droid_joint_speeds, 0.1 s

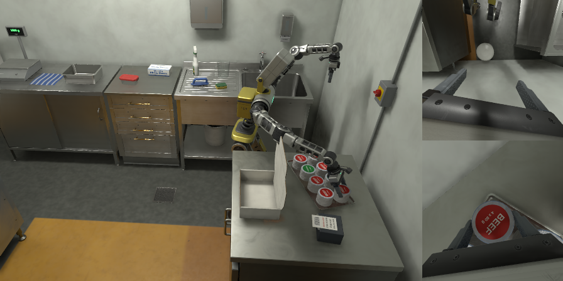R joints 105 56 -123 44 -68 50 -3, 604 -578 63, 51 -12 -85, -23 -97 0, 82. L joints 149 21 -135 59 143 -106 24, 460 215 361, 0 0 -100, 0 100 0, 110. Torso joints 384. Base. Camera 308 -1984 1308, -25 77 -59, 95 31 0

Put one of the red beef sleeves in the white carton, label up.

[0.27, 0.03, -0.02, 0.07, -0.12, 0.21, 0.07, 0.28, 0.03, 0.03, 0.00, 0.04, 0.00, 0.01, 0.00, 0.00, 0.001, 0.000, 0.000, 0.00]
